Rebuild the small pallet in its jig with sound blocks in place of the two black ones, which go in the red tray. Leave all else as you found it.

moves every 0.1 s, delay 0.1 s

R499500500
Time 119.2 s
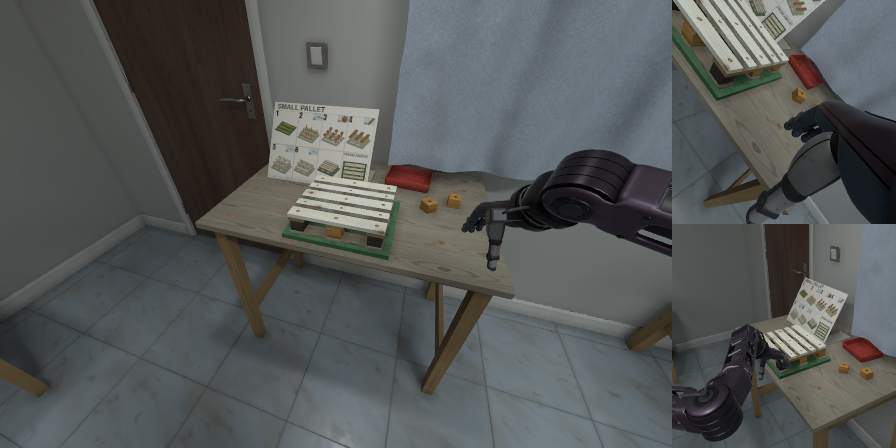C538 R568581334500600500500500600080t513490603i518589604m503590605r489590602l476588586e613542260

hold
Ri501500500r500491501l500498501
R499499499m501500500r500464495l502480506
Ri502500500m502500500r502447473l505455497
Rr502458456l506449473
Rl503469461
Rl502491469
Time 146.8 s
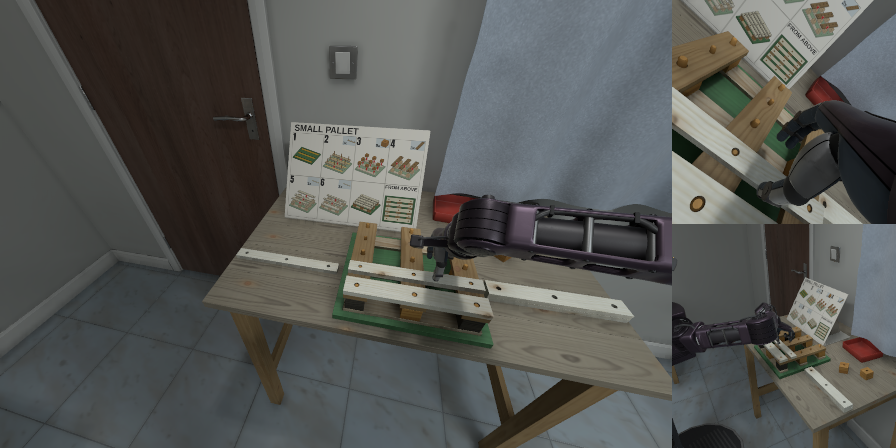C538 R549599338500600500520500598047t513509604i520569605m505569605r492534555l482532550e601543280

R479508500e484491515
Re493495505
hold
R500499499
hold
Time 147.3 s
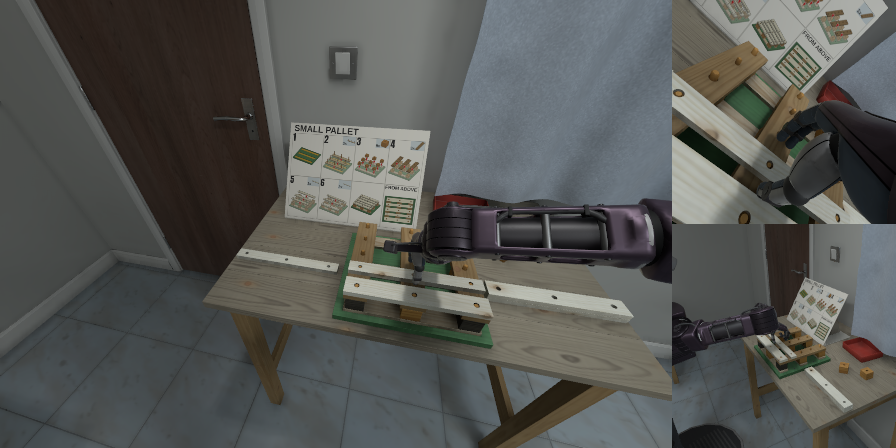C538 R544601338500600500520500598047t513509604i520569605m505569605r492534555l482532550e597540284

R499500499t500505500i500495500m500495500
R499502499
R500505499t500505500i500495500m500495500
R500507499i500499500m500499500
R499508499t501509499i500495499m500496499r500500499l500501499
R499509499t500503500i500497500m500498500r500500501l500501500
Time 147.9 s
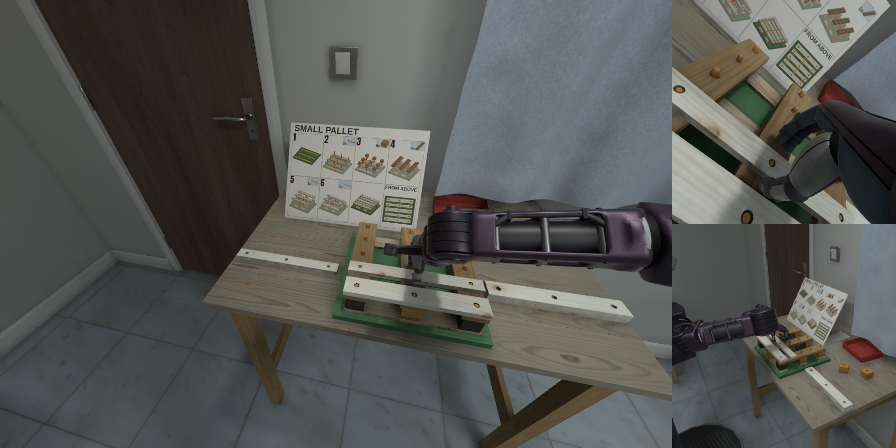C538 R544604338500600500520500598036t513515604i520564605m505564605r492534555l482532550e597542284

R499507500t500509498i500494499m500494499r500500499l500500499
Rt499497500i500502500m500501500r500500501l500500501
hold
Rt500495501
hold
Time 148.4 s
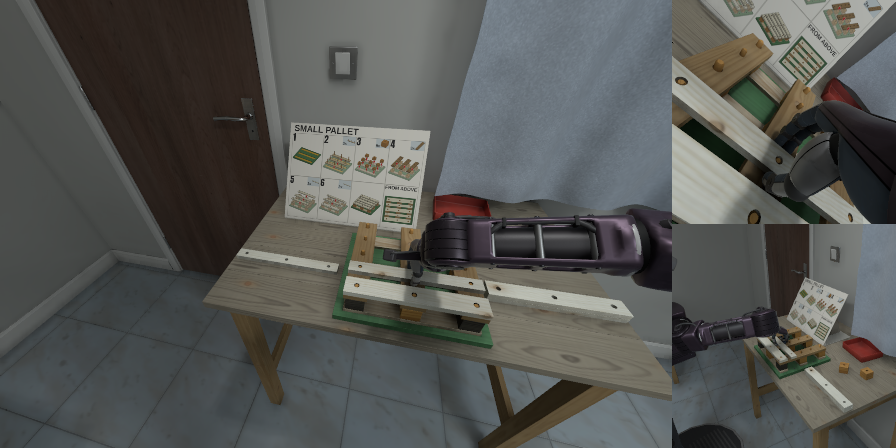C538 R544606338500600500520500598032t512517604i520562605m505562605r492534556l482533550e597543284

Rt500505500i500496500m500496500
hold
Ri500496500m500496500
Rt500504500i500496500m500496500
Rt500502500i500499500m500499500
Rt501510497i500496499m500496498r500500498l501500499
R499500499t502518494i499493498m500493497l501500498
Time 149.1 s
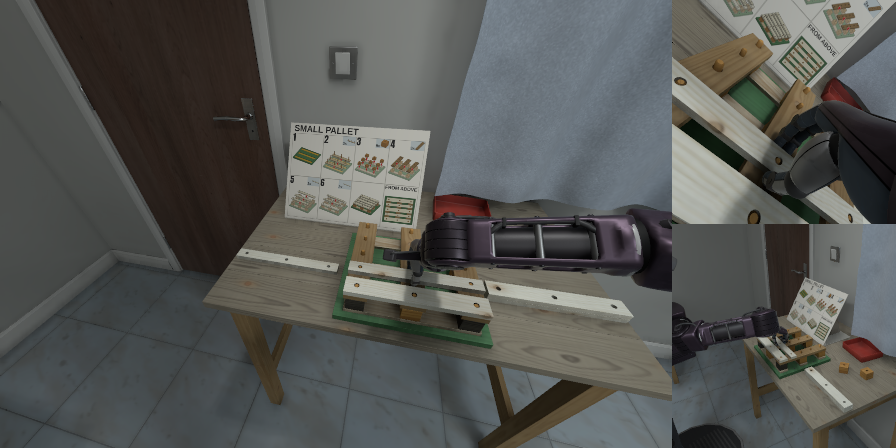C538 R544606338500600500520500598025t512520605i520558605m505558605r492534556l482533550e597543284

Rt502520494i499491498m500491497r500500497
R499498499i499490497m499490497l500500498
R499490499r500500498l500500498
R498478500r500500498
R494463502t502519494r500500498l501500498e496477496
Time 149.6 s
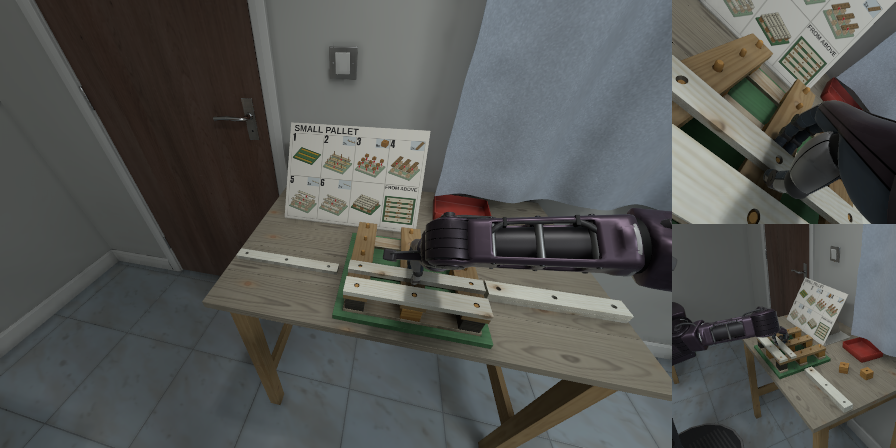C538 R544604338500600500520500598023t513522604i520558605m505558605r492534552l482533547e597541284

R486453504e487466499
R470458510i499491498r500500498l500500498e472461509
R455471516e457467520
R446485521e449478527
R442494522r500501498l500501499e447490529
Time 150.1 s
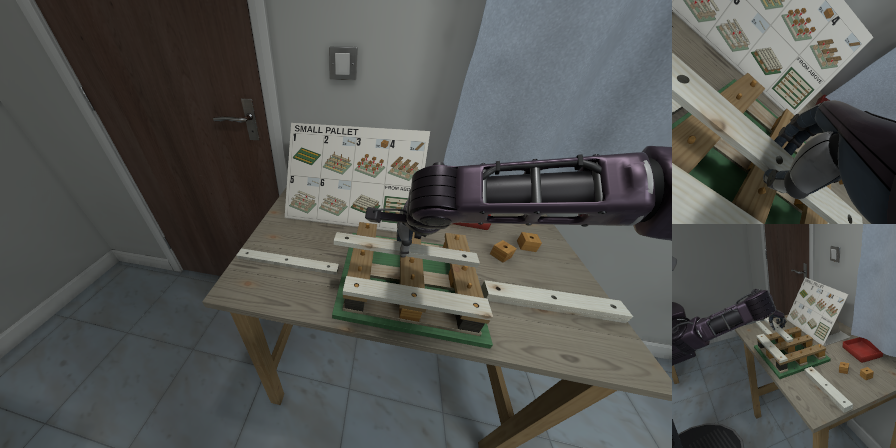C538 R531586344500600500520500598023t513522604i520558605m505558605r492534549l482533545e582525290

R442502521e447500528
R443506521e444502524
R443510521e442506521
R443513520e443512518
R445517520t501519494r499501499l500501499e445519516
